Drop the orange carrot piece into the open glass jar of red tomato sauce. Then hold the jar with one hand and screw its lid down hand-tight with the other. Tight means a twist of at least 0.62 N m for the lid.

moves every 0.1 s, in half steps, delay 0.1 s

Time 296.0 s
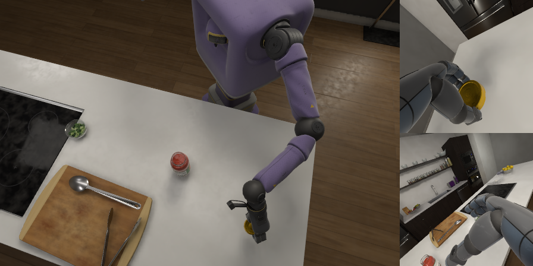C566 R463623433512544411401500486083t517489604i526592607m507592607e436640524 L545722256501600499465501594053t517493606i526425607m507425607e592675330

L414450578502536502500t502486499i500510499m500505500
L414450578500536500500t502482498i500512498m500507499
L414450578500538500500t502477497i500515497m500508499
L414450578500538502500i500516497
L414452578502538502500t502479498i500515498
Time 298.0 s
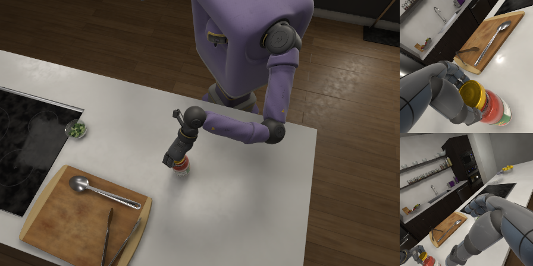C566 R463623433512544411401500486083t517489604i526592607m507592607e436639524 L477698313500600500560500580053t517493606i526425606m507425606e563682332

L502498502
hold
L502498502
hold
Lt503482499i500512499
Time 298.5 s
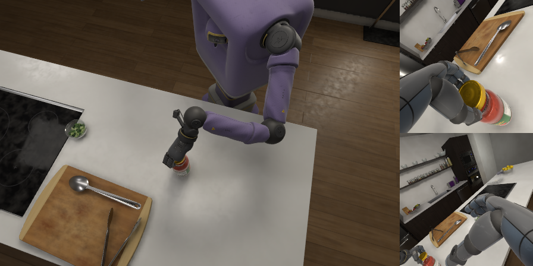C566 R463623433512544411401500486083t517489604i526592607m507592607e436639524 L477698313500600500560500580053t517493606i526425606m507425606e563682332

L502498502
L504504499502500500500
L503510497505500497500t502480498i500513499
L503514495507500496500t502478497i500515498m500508499
L502514498505500497500
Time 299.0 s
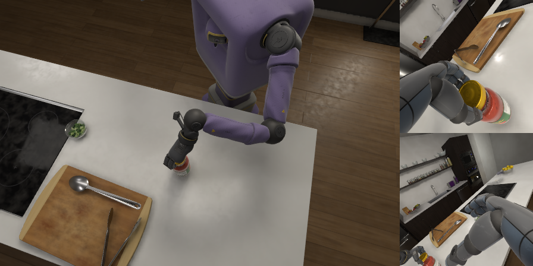C566 R463623433513544411401500486083t517489604i526592607m507592607e436639524 L478700313501600503560497580053t517494606i526425607m507425606e563682332

L505508503503500497500
L506502507t502479498i500514498
L505502505495500503500t502481498i500513498m500507499
L503506505490500508500t502483499i500512499m500506500
L503508505490500508500
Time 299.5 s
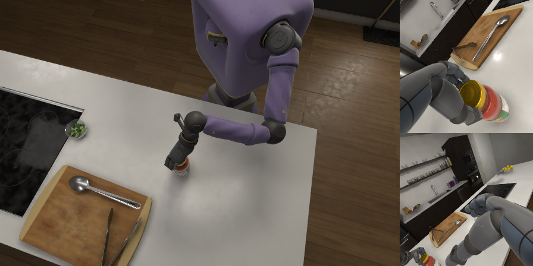C566 R463623433513544411401500486083t517489604i526592607m507592607e436639524 L478703313501600502560497580053t517493606i526425606m507425606e564683332

L503506503493500506500t502484499i500511499
L503502503497500503500t502483498i500512498
L503500503t502482498i500513498m500507499
Lt502481498i500514498m500508499
hold
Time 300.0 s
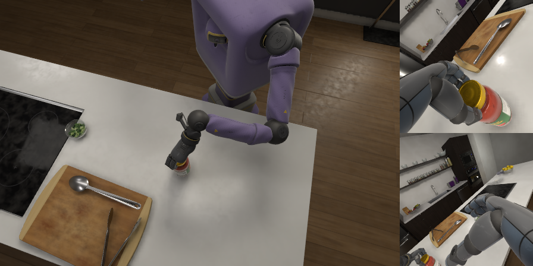C566 R463623433513544411401500486083t517489604i526592607m507592607e436639524 L478704313497600498560504580053t517493606i526425607m507425607e567684332

Lt502485499i500511499m500506500
Lt501494500i500504500m500502500
L502498502t500501500i500499500m500499500
Lt500503500i500497500m500497500
L502496502t500505500i500495500m500495500
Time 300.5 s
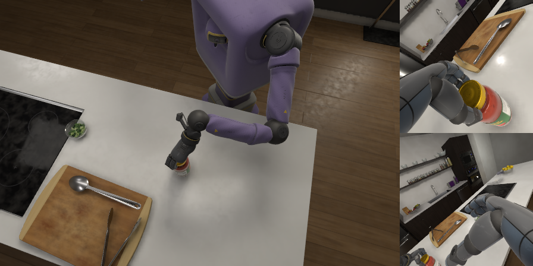C566 R463623433513544411401500486083t517489604i526592607m507592607e436639524 L478704313497600498560503580056t517495606i526423607m507423607e567684332

L502490502t500514499i500484500m500486500
L502484502t500516498m500487500
L500474502t500511498i500490499
L502468500500500502500
L517474492507500513500i500499500m500499500
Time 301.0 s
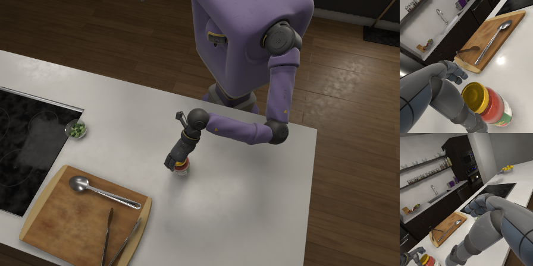C566 R463623433512544411401500486083t517489604i526592607m507592607e436639524 L478701313497600498560503580083t517511604i526408607m507408607e566683332

L535482480518500525500
L548488474526498533500e591484493
L551490471531498540500
L548496474532498544500
L540506477532498544500e590472509
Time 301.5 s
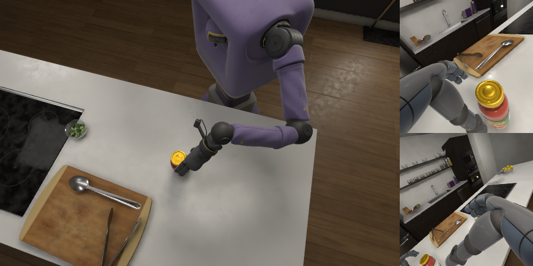C566 R463623433513544411401500486083t517489604i526592607m507592607e436639524 L488697307469593518558504582083t517511604i526408607m507408607e585679331

L530518486532498542500e572480513
L521528492532498542500
L511540496534498544500
L506552499534496544500
L501560504532496542500
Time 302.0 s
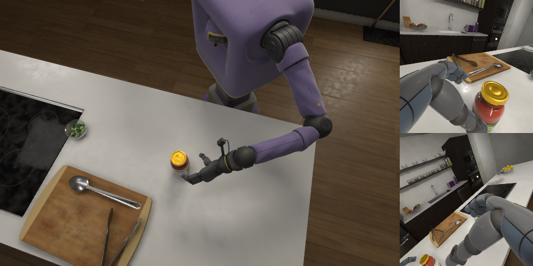C566 R463623432513544411401500486083t517489604i526592607m507592607e436640524 L493704304435563542555502583083t517511604i526408607m507408607e602679335

L495560507530496543500
L493552508526498537500
L495542507520500528500
L497522507510500516500
L499504504503500505500
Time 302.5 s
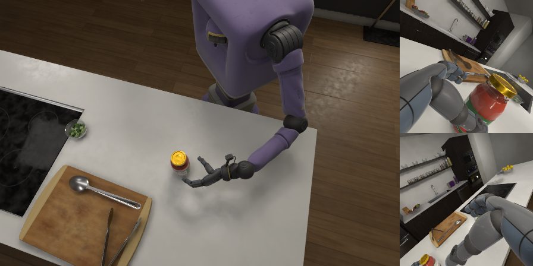C566 R463623432513544411401500486083t517489604i526592607m507592607e436640524 L491718305418527551553500585083t517511604i526408607m507408607e596706351

hold
hold
hold
hold
L501498504
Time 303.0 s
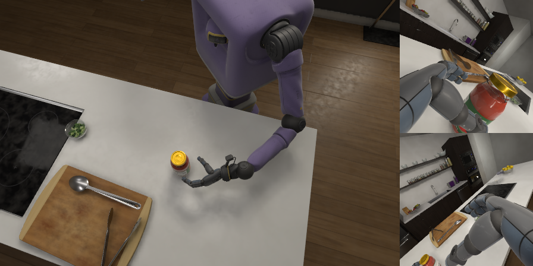C566 R463623433512544411401500486083t517489604i526592607m507592607e436640524 L491718305418526551553500585083t517511604i526408607m507408607e595708352

L499496504
hold
hold
hold
hold
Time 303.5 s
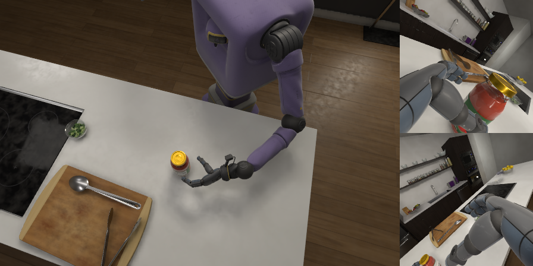C566 R463623433512544411401500486083t517489604i526592607m507592607e436640524 L491718305418526551553500585083t517511604i526408607m507408607e595708352

hold
hold
hold
hold
hold
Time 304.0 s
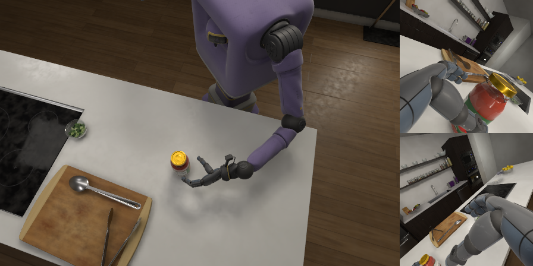C566 R463623433513544411401500486083t517489604i526592607m507592607e436640524 L491718305418526551553500585083t517511604i526408607m507408607e595708352

hold
hold
hold
hold
hold
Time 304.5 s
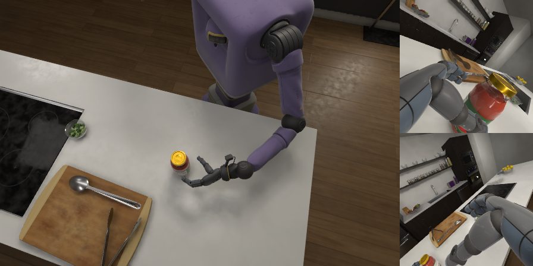C566 R463623433513544411401500486083t517489604i526592607m507592607e436640524 L491718305418526551553500585083t517511604i526408607m507408607e595708352

hold
hold
hold
hold
hold
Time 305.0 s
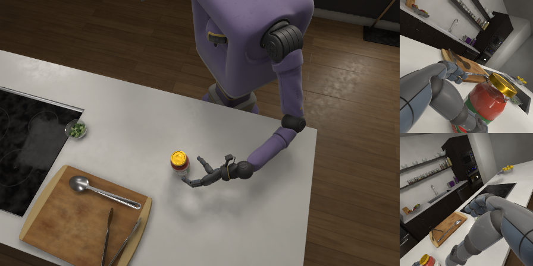C566 R463623433513544411401500486083t517489604i526592607m507592607e436640524 L491718305418526551553500585083t517511604i526408607m507408607e595708352

hold
hold
hold
hold
hold
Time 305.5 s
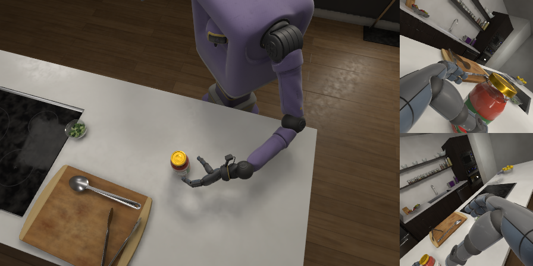C566 R463623433513544411401500486083t517489604i526592607m507592607e436640524 L491718305418526551553500585083t517511604i526408607m507408607e595708352

hold
L490504510
L476510520
L467510526
L463510526
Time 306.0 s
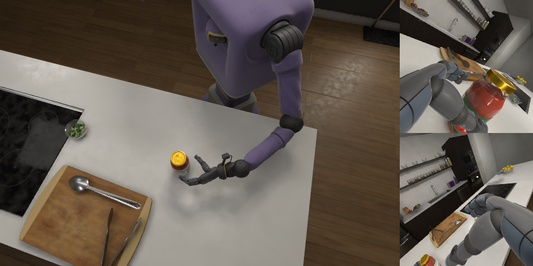C566 R463623433512544411401500486083t517489604i526592607m507592607e436640524 L487720307418526551553500585083t517511604i526408607m507408607e593709353

L463508526
L465506526
L470504523
L477502517
L490500510
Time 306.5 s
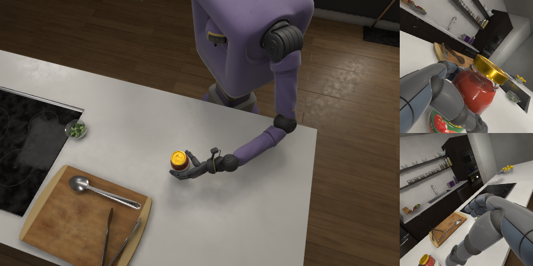C566 R463623433513544411401500486083t517489604i526592607m507592607e436640524 L477723314418526551553500585083t517511604i526408607m507408607e587711354

hold
hold
hold
L500496502
hold
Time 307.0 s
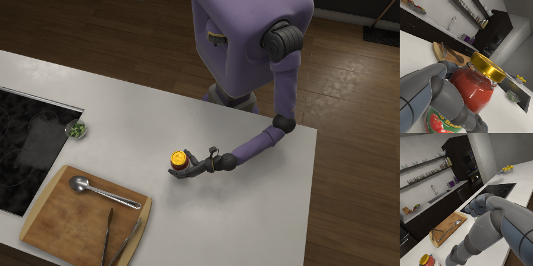C566 R463623433513544411401500486083t517489604i526592607m507592607e436640524 L476723314418526551553500585083t517511604i526408607m507408607e586711354

hold
hold
hold
hold
hold
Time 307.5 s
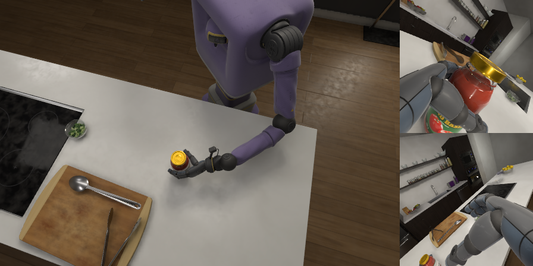C566 R463623433513544411401500486083t517489604i526592607m507592607e436640524 L476723314418526551553500585083t517511604i526408607m507408607e586711354

hold
hold
hold
hold
hold
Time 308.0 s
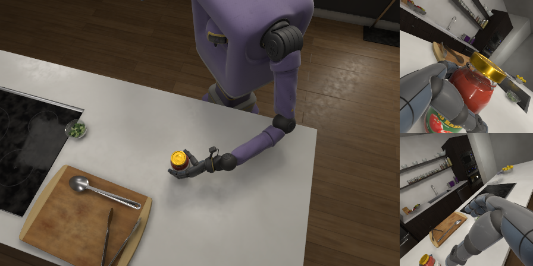C566 R463623433513544411401500486083t517489604i526592607m507592607e436640524 L476723314418526551553500585083t517511604i526408607m507408607e586711354

hold
hold
hold
hold
hold
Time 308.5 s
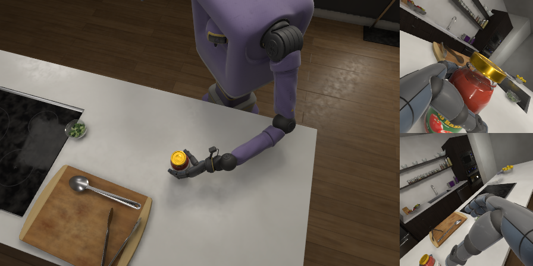C566 R463623433513544411401500486083t517489604i526592607m507592607e436640524 L476723314418526551553500585083t517511604i526408607m507408607e586711354

hold
Lt499494502i500504500m500504500
Lt499488502i500505500m500505500
Lt500490502
Lt500498501i500505500m500505500
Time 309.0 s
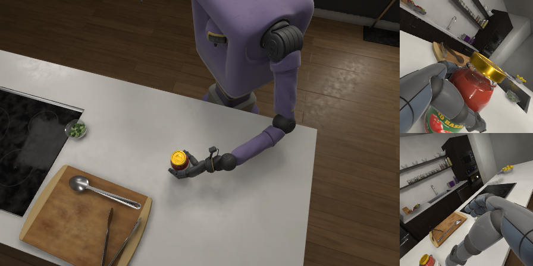C566 R463623433513544411401500486083t517489604i526592607m507592607e436640524 L476723314418526551553500585078t516505605i526412607m507412607e586711354

Li500505500m500505500
Lt500501500i500505500m500505500
Lt501494501i500502500m500500501
Lt501478503i500510501m500504501
Lt501465501i500520500m500510501
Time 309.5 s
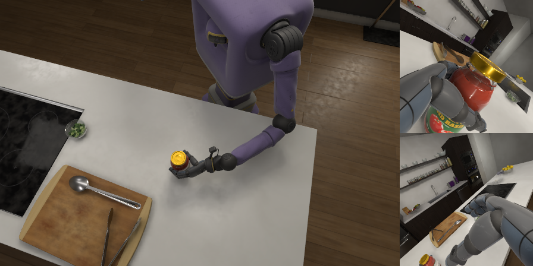C566 R463623433513544411401500486083t517489604i526592607m507592607e436640524 L476723314418526551553500585075t517505606i526415607m507415607e586711354

Lt501462499i500526498m500513500
Lt501465498m500514500
R497514497509498502500 L497486517500506500500t500468498i500527497m500515500
R494532489519494504500 L491470537500516500500
R492544483526492507500 L482456561500526502500
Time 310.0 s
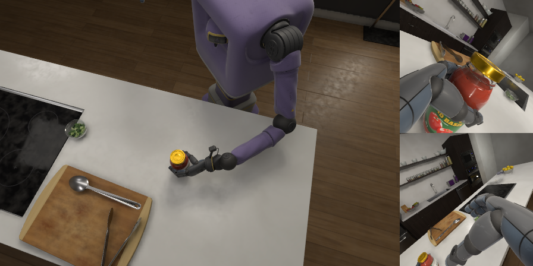C566 R462626431513548413401500485083t517489604i526592607m507592607e436640524 L476722317420526554556499583067t515497606i526415607m507415607e587711353

R492550481527492511500 L480446578498530502500
R492556479531490510500 L477462595498534500500e485492487
R489558478533490511500 L473478604500538500500e472500494
R487560476535490511500 L470490611500538500500t504470499e464508504
R489562476535488511500 L470492611500536500500e459510507
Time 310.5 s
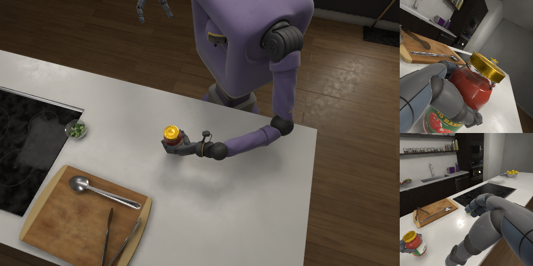C566 R459640426514570430403496477083t517489604i526592607m507592607e436642519 L470715338438526574577500564067t515497606i526415607m507415607e583710351

R489562476533488511500 L473494612500536500500e453510508
R489562476533490511500 L473494612500538500500e445510512
R489562476535490511500 L470494611498538502500e439510513
R488562474535490511500 L470496611498536502500
R490562473533490511500 L470496611500536500500
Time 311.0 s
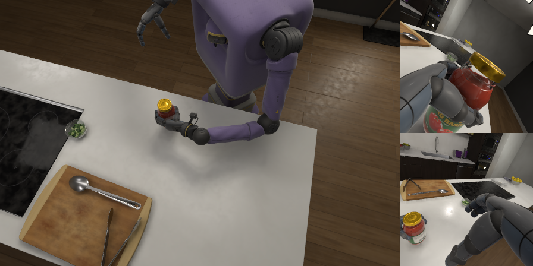C566 R455661418511592462407496464083t517489604i526592607m507592607e436642509 L461715372471526592595500530067t516498606i526415607m507415607e570713354

R490562473533490511500 L470494611500536500500
R491558475531490512500 L471494613500536500500
R492552479529490510500 L471496613498536500500
R492546481524492509500 L476494597498532500500
R495538485522494508500 L482494578500526500500
